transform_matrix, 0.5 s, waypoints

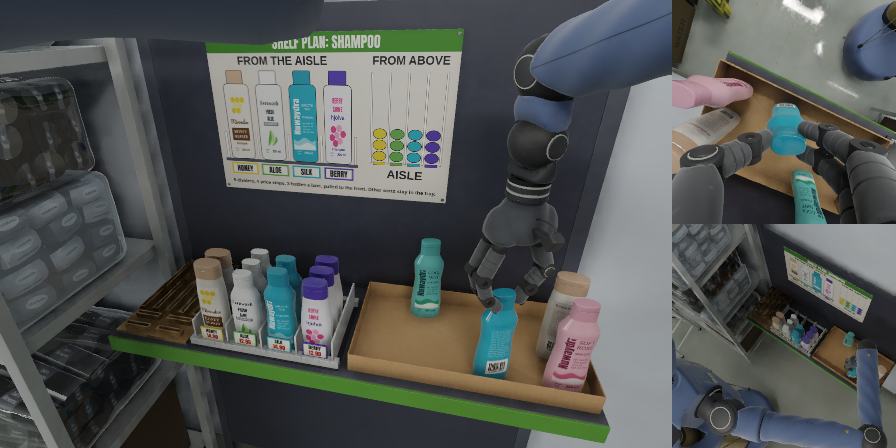R 669 -553 186, 0 0 -100, -37 93 0, 26, tips 0 -23 176, 15 25 178, -15 25 178. Base. Camera 59 -416 605, 87 23 -45, 24 -97 -2
matrix: -0.929 -0.369 -0.002 0.669 -0.369 0.929 -0.003 -0.553 0.003 -0.002 -1.000 0.186; gripper: 0.026; thumb: 0.000 -0.023 0.176; index: 0.015 0.025 0.178; middle: -0.015 0.025 0.178
base: 0.000 0.000 0.000

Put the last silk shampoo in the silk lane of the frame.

matrix: -0.924 -0.381 -0.002 0.670 -0.381 0.924 0.000 -0.550 0.002 0.001 -1.000 0.277; gripper: 0.011; thumb: 0.000 0.003 0.164; index: 0.015 0.003 0.170; middle: -0.015 0.004 0.170
